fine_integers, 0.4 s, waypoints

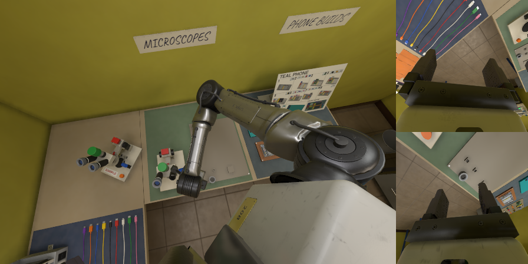R 219 -73 947, -3 -24 -97, 35 -91 21, 62. L 325 375 1142, 0 0 -100, 0 -100 0, 94. Base. Head -50 69. Camera 196 -43 1645, 23 -28 -93, -77 -64 0
21852,-7260,94721,28619,5122,-1089,6172,32477,37509,114238,31405,1,0,9400,0,0,0,-8726,11996

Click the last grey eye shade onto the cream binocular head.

17488,-12610,86211,30925,-1155,-3660,6172,32477,37501,114236,31412,-1,-1,9400,-3,2,0,-8713,11993
